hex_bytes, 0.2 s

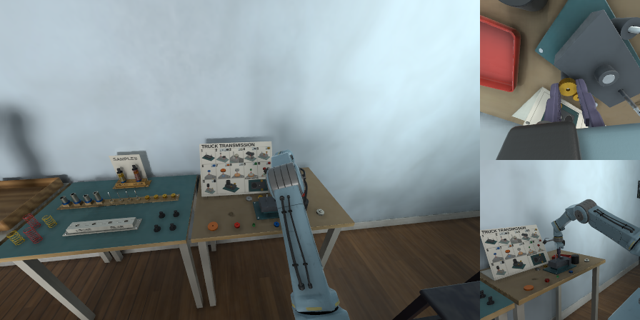R 212 609 714, 0 100 0, -50 0 -87, 23. Camera 1487, 0 51 86, 100 0 0

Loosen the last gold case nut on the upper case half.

7C280E7FF8007FF2A2FFF
